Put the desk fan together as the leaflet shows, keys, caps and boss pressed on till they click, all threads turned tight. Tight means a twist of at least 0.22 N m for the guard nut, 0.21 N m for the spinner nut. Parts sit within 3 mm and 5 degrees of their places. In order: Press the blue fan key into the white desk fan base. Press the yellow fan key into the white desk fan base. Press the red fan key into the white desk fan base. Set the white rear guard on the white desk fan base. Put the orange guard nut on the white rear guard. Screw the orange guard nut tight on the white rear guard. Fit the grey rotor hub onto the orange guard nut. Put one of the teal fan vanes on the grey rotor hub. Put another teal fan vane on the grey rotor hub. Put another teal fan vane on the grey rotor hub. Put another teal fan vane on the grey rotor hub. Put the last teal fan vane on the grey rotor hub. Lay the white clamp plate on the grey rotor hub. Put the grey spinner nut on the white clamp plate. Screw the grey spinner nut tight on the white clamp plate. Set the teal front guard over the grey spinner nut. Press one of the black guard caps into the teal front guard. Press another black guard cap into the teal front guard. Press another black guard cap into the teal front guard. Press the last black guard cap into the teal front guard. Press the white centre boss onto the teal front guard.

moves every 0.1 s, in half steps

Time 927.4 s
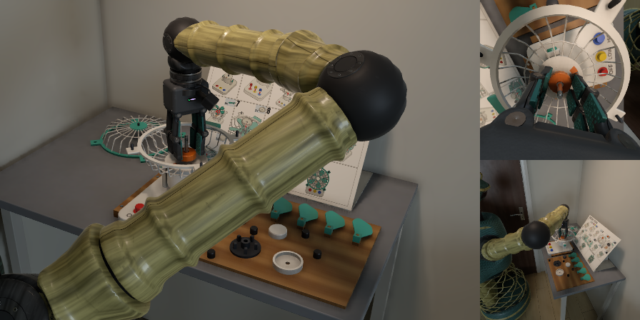C529 R477644527499600501409500458039e542571427

R502500499499606498500e477462494
R500500500499608498500
R500500500500610500500e469458494
R500500500499610498500
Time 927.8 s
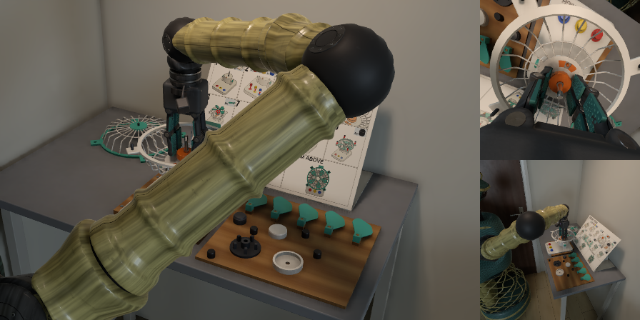C529 R477644527500600501408500538039e537563426

R502500499500610500500e462452493
R501500497500610500500e460452494
R501500497499610498500e454448495
R499500498499612498500
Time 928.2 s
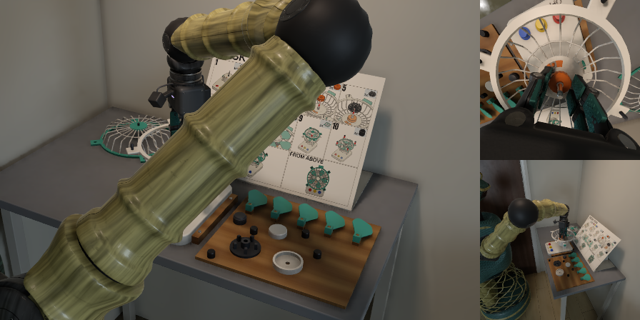C529 R477644527500600500466500594039e528552424

R500500500499614498500e439442496
R500500500499616498500e433442497
R502498499499616498500e425440499
R501498497499616498500e418438503
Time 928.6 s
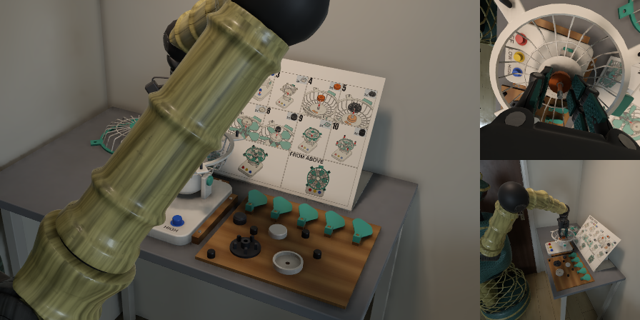C529 R477644527499600500551500586039e514539423

R502498499499598498500
R502498499499552498500
Re486494503
hold
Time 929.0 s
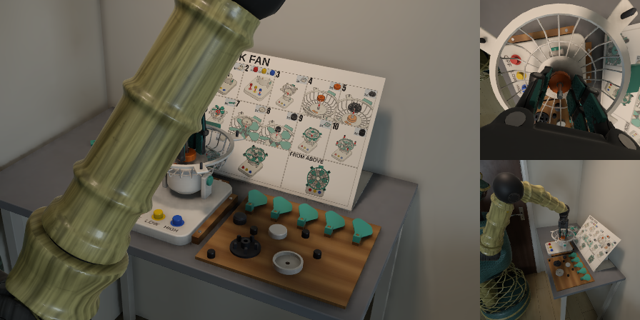C529 R477644527499600500577500564039e504533423

hold
R500498500499500498510
hold
hold
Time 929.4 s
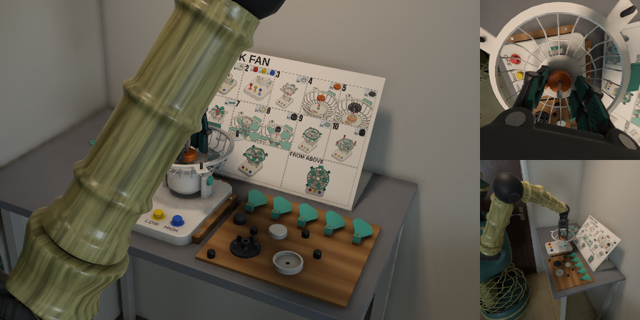C529 R477644527500600500577500563049e504532424

hold
R497500499500480500500
R497500499500436500500e551534498
R500500500500398500500e579554499
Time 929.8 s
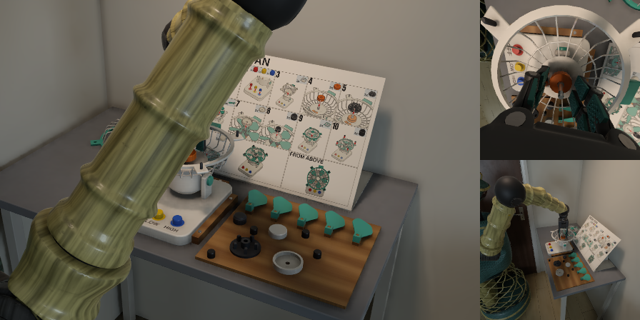C529 R477644527500600500553500585049e508535423

R503502501498384501500e582562501
R500500500498384501500e574562503
R498500501500384500500e565562504
R498500501500384500500e559558505
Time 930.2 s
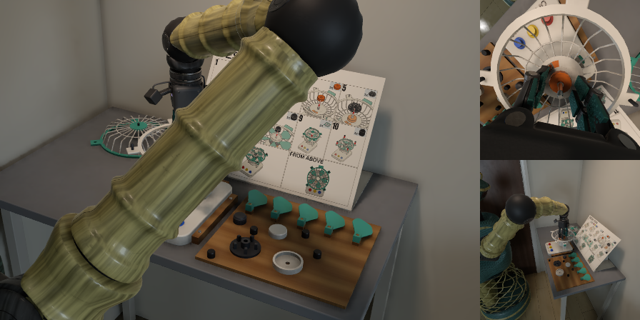C529 R477644527500600500478500598049e525549424

R498502501500388500500
R498500501500388500500e547552507
R497500499498390501500
R500502500498390501500e538550507
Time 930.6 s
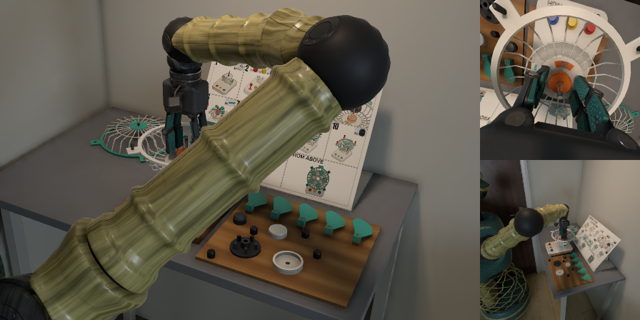C529 R477644527500600500408500539049e535560425

R498502501500392500500
R497500499500394500500e531544506
R497498499500394500500
R500500500498394501500e525540509
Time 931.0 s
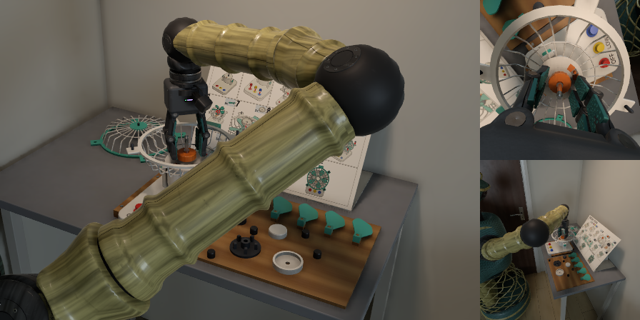C529 R477644527500600500409500460049e541569427

R500500500498394501500
R498500501500394500500e520538508
R498500501500394500500
R498500501500394500500e516534509
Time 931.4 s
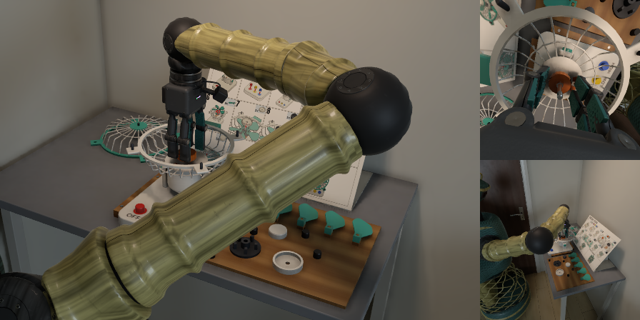C529 R477644527500600500466500406049e545577429

R498500501500394500500
R499500498500394500500e514530506
R499500498500394500500
R500500500500394500500e511528508
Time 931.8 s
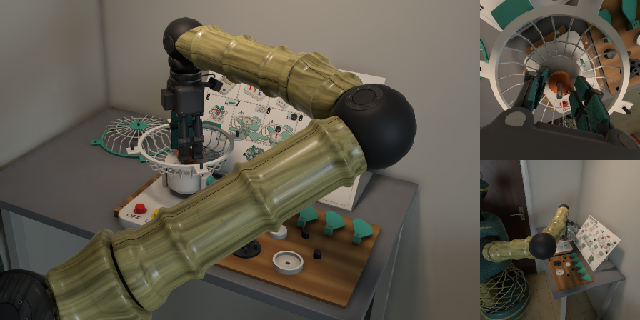C529 R477644527500600500544500410049e548584431

R498500501500394500500
R498500501498396501500e510528510
R497500499498396501500
R500502500500394500500
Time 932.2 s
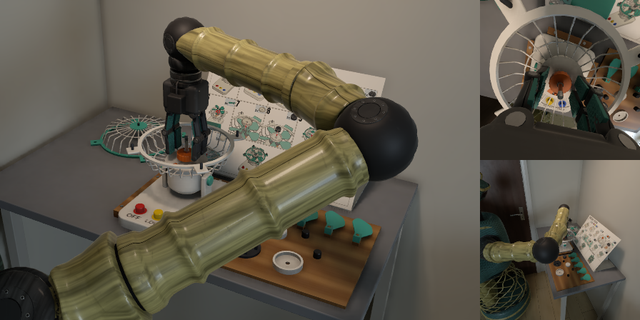C529 R477644527500600500595500469049e550589433

R500500500500394500500e508526507
R497498499500418500500
R498500501500460500500
R500500500500490500480
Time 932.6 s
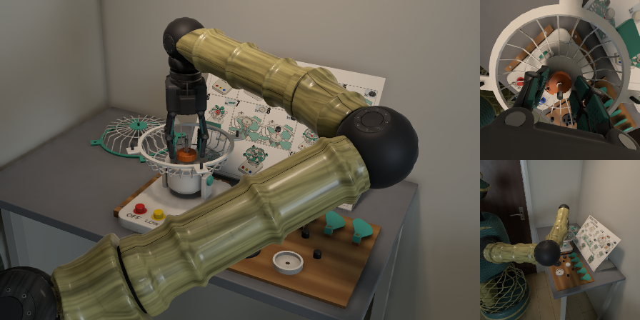C529 R477644527500600500599500517049e552593434

hold
hold
hold
R498500501500524500500
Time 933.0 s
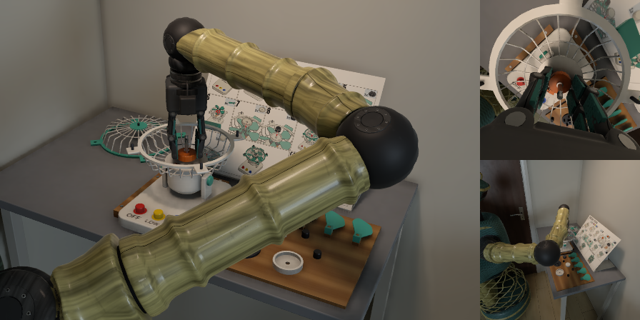C529 R477644527500600500599500514039e552593433

R498500501500566500500e496488497
R498500501500594500500
R498500501500602500500e494478492
R498500501500604500500
